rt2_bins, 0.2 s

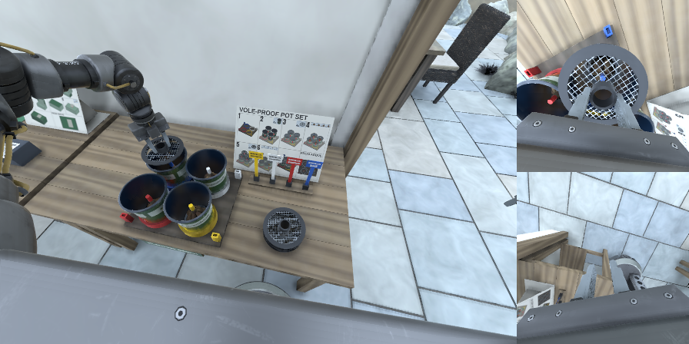R 411 -578 341, 0 0 -100, -91 -42 0, 26. L 579 456 231, 0 -1 -100, 75 -66 0, 43. Base. Camera 124 11 751, 59 9 -80, 14 -99 0

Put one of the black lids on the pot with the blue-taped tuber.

0 128 128 128 128 128 128 196 129 129 123 128 128 128 191 128 128 128
